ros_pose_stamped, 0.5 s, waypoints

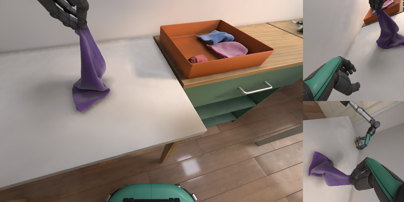R 534 168 992, 46 18 -87, -23 97 8, 0, tips 16 40 124, 16 57 126, 4 52 126, -13 48 122, -27 50 109. L 482 493 936, 6 -3 -100, -89 45 -7, 34, tips 15 -23 125, 21 -71 126, 4 -71 125, -13 -72 122, -27 -74 109. Base. Head 0 32. Camera 246 0 1086, 59 0 -81, 0 -100 0
right_pose: {position: {x: 0.5337, y: 0.1682, z: 0.9925}, orientation: {x: -0.104, y: 0.961, z: 0.069, w: 0.248}}
right_gripper: {position: 0.0000}
right_thumb: {thumb_x: 0.0160, thumb_y: 0.0400, thumb_z: 0.1241}
right_index: {index_x: 0.0162, index_y: 0.0569, index_z: 0.1255}
right_middle: {middle_x: 0.0043, middle_y: 0.0522, middle_z: 0.1262}
right_ring: {ring_x: -0.0125, ring_y: 0.0480, ring_z: 0.1221}
right_little: {little_x: -0.0270, little_y: 0.0502, little_z: 0.1095}
left_pose: {position: {x: 0.4821, y: 0.4934, z: 0.9361}, orientation: {x: -0.525, y: 0.850, z: -0.029, w: 0.015}}
left_gripper: {position: 0.0337}
left_thumb: {thumb_x: 0.0148, thumb_y: -0.0225, thumb_z: 0.1245}
left_index: {index_x: 0.0211, index_y: -0.0714, index_z: 0.1256}
left_middle: {middle_x: 0.0039, middle_y: -0.0710, middle_z: 0.1249}
left_ring: {ring_x: -0.0126, ring_y: -0.0724, ring_z: 0.1220}
left_little: {little_x: -0.0275, little_y: -0.0743, little_z: 0.1094}
base: {forward: 0.0000, left: 0.0000, turn_left: 0.000}
head: {pan: -0.001, tilt: 0.559}

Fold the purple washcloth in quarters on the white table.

right_pose: {position: {x: 0.5502, y: 0.1261, z: 0.9490}, orientation: {x: -0.067, y: 0.979, z: 0.043, w: 0.186}}
right_thumb: {thumb_x: 0.0194, thumb_y: 0.0740, thumb_z: 0.1058}
right_index: {index_x: 0.0197, index_y: 0.0371, index_z: 0.1169}
right_middle: {middle_x: 0.0050, middle_y: 0.0414, middle_z: 0.1203}
left_pose: {position: {x: 0.4904, y: 0.4571, z: 0.9317}, orientation: {x: -0.494, y: 0.869, z: -0.023, w: 0.012}}
left_gripper: {position: 0.0341}
left_thumb: {thumb_x: 0.0148, thumb_y: -0.0223, thumb_z: 0.1245}
left_index: {index_x: 0.0210, index_y: -0.0715, index_z: 0.1259}
left_middle: {middle_x: 0.0039, middle_y: -0.0711, middle_z: 0.1249}
left_ring: {ring_x: -0.0126, ring_y: -0.0725, ring_z: 0.1221}
left_little: {little_x: -0.0274, little_y: -0.0746, little_z: 0.1095}
base: {forward: 0.0001, left: 0.0000, turn_left: -0.001}
